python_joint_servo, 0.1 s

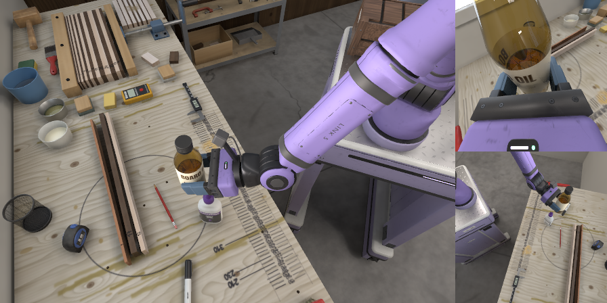R joints 20 34 -20 118 -136 46 -12, 713 -557 277, 30 -93 -24, -95 -31 0, 55. Camera 960 -369 807, -52 -21 -83, -35 94 -1
arm.servo_j([0.348, 0.595, -0.354, 2.054, -2.370, 0.809, -0.210])
arm.gripper.move(0.055)

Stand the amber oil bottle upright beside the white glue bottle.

arm.servo_j([0.280, 0.609, -0.325, 2.063, -2.319, 0.845, -0.228])
arm.gripper.move(0.051)
